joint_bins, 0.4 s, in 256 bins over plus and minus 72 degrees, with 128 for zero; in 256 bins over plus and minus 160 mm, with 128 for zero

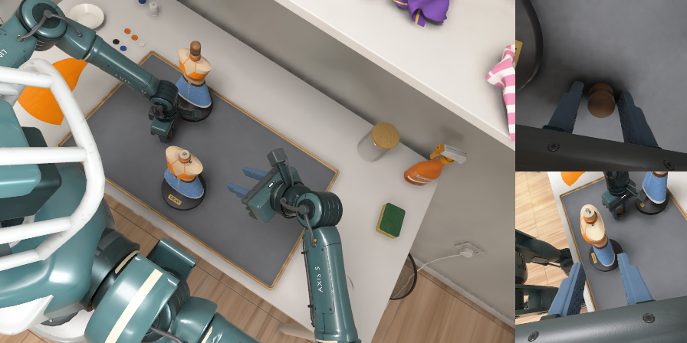R joints 119 91 -109 129 -53 64 -46, 334 -222 350, 12 70 -70, 98 -18 -1, 38. L joints 84 13 -126 80 -89 53 -6, 458 69 19, 0 0 -100, -96 -27 0, 41. Torso joints 479. Base. Camera 56 -276 1074, 40 4 -92, 52 -84 18

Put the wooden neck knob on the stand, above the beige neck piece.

128 128 128 128 128 128 128 88 128 128 128 128 127 128 129 84 128 128 128 128
